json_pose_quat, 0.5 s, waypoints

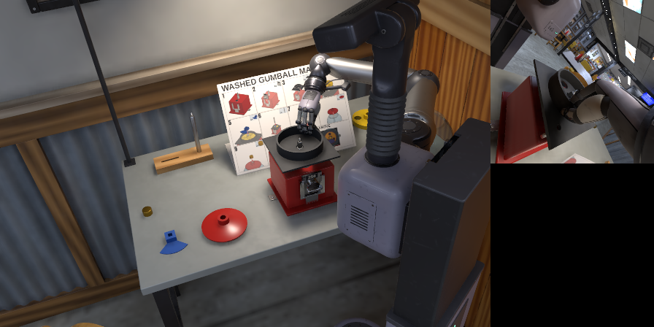R 390 -214 944, -11 30 -95, -25 91 32, 0, tips 12 32 105, 17 43 105, 4 43 105, -11 46 102. Base. Camera -290 686 1715, 58 -53 -61, -73 -67 -11
{"arm": {"position": [0.390, -0.214, 0.944], "rotation": [0.032, 0.135, -0.977, -0.159], "gripper": 0.000, "thumb": [0.012, 0.032, 0.105], "index": [0.017, 0.043, 0.105], "middle": [0.004, 0.043, 0.105], "ring": [-0.011, 0.046, 0.102]}, "base": [0.000, 0.000, 0.000]}

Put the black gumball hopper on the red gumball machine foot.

{"arm": {"position": [0.391, -0.215, 0.941], "rotation": [0.033, 0.140, -0.977, -0.159], "thumb": [0.014, 0.063, 0.087], "index": [0.015, 0.018, 0.090], "middle": [0.004, 0.040, 0.104], "ring": [-0.010, 0.042, 0.101]}}
